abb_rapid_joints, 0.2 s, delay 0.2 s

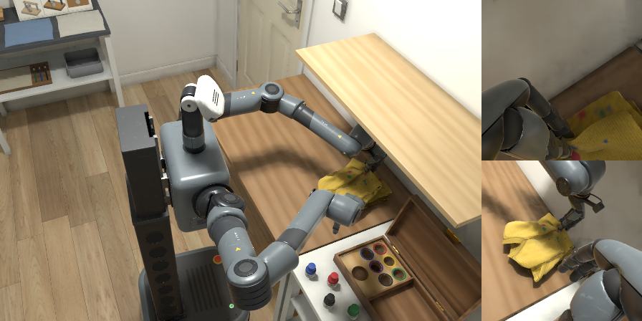R joints 73 117 -66 141 110 -38 1, 465 -242 203, 7 6 -100, 76 64 9, 86, tips 17 -5 123, 28 98 125, 6 98 125, -17 98 121. L joints 86 28 -83 68 63 -71 77, 722 5 96, -10 -3 -99, -97 -22 10, 0, tips 12 -39 125, 24 -52 125, 6 -55 127, -13 -48 121. Torso joints 510. Base. Camera -102 -918 1300, 22 66 -72, 96 -28 3
T_ROB_R: MoveAbsJ [73.0,117.4,-66.1,141.5,109.6,-38.3,1.3], vmax, fine, tool0;
T_ROB_R: g_MoveTo 86.2;
T_ROB_R: Set_thumb [17.0,-4.8,123.4];
T_ROB_R: Set_index [28.3,97.9,124.6];
T_ROB_R: Set_middle [5.6,97.9,124.7];
T_ROB_R: Set_ring [-17.2,98.0,121.1];
T_ROB_L: MoveAbsJ [86.3,27.7,-82.8,68.1,62.9,-70.9,77.3], vmax, fine, tool0;
T_ROB_L: g_MoveTo 0.0;
T_ROB_L: Set_thumb [12.4,-39.3,124.5];
T_ROB_L: Set_index [23.9,-51.9,125.3];
T_ROB_L: Set_middle [5.6,-54.6,126.7];
T_ROB_L: Set_ring [-12.7,-48.0,120.9];
Set_torso [510.5];
Set_base [0.0,0.0,0.0];

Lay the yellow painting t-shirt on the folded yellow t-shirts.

T_ROB_R: g_MoveTo 85.7;
T_ROB_R: Set_thumb [17.1,-4.8,123.5];
T_ROB_R: Set_index [27.9,97.9,124.6];
T_ROB_R: Set_middle [5.6,98.4,124.7];
T_ROB_R: Set_ring [-17.3,98.4,121.1];
T_ROB_L: MoveAbsJ [86.1,26.8,-82.8,65.3,62.9,-69.3,75.4], vmax, fine, tool0;
T_ROB_L: Set_thumb [23.3,-82.6,101.3];
T_ROB_L: Set_index [22.0,-28.4,112.8];
T_ROB_L: Set_middle [5.6,-38.3,117.9];
T_ROB_L: Set_ring [-12.2,-48.0,121.1];
Set_base [0.2,0.0,0.0];
